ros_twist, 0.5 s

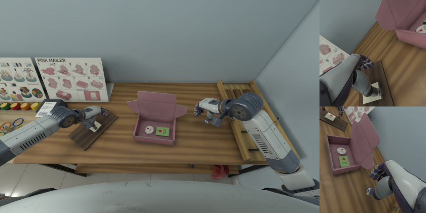R 434 -199 1002, 0 0 -100, 83 56 0, 29, tips 16 25 124, 21 69 125, 4 69 125, -13 69 122, -28 71 109. L 482 337 882, 0 0 -100, -92 40 0, 75, tips 15 -2 125, 21 -92 125, 4 -92 126, -12 -92 122, -27 -92 108. Base. Head 0 54. Camera 122 0 1526, 58 0 -81, 0 -100 0

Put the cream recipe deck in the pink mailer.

right_twist: {linear: {x: 0.000, y: 0.000, z: 0.000}, angular: {x: 0.00, y: 0.00, z: 0.00}}
right_gripper: {position: 0.029}
right_thumb: {thumb_x: 0.000, thumb_y: 0.000, thumb_z: 0.000}
right_index: {index_x: 0.000, index_y: 0.000, index_z: 0.000}
right_middle: {middle_x: 0.000, middle_y: 0.000, middle_z: 0.000}
right_ring: {ring_x: 0.000, ring_y: 0.000, ring_z: 0.000}
right_little: {little_x: 0.000, little_y: 0.000, little_z: 0.000}
left_twist: {linear: {x: 0.024, y: 0.140, z: -0.008}, angular: {x: 0.01, y: 0.00, z: -0.23}}
left_gripper: {position: 0.075}
left_thumb: {thumb_x: 0.000, thumb_y: 0.000, thumb_z: 0.000}
left_index: {index_x: 0.000, index_y: 0.000, index_z: 0.000}
left_middle: {middle_x: 0.000, middle_y: 0.000, middle_z: 0.000}
left_ring: {ring_x: 0.000, ring_y: 0.000, ring_z: 0.000}
left_little: {little_x: 0.000, little_y: 0.000, little_z: 0.000}
cmd_vel: {linear: {x: 0.000, y: 0.000}, angular: {z: 0.000}}
head: {pan: 0.00, tilt: 0.00}
